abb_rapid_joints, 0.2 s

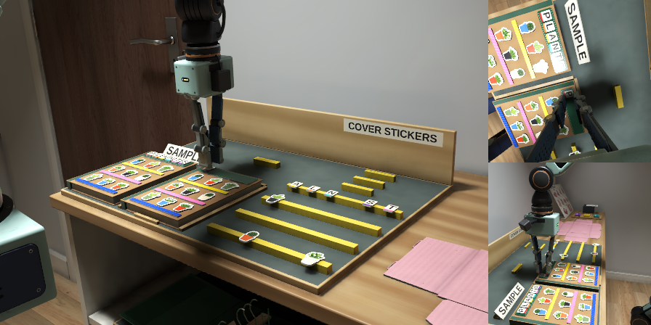R joints -17 45 6 88 -5 48 -71, 549 205 64, 0 0 -100, 99 10 0, 19. Torso joints 346. Camera -84 -603 400, 63 71 -33, 73 -68 -6
MoveAbsJ [-17.4,44.5,5.8,87.9,-5.0,48.0,-71.0], vmax, fine, tool0;
g_MoveTo 19.4;
Set_torso [346.1];

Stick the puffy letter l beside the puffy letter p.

MoveAbsJ [-14.1,43.9,6.0,88.4,-5.1,48.2,-73.9], vmax, fine, tool0;
g_MoveTo 26.0;
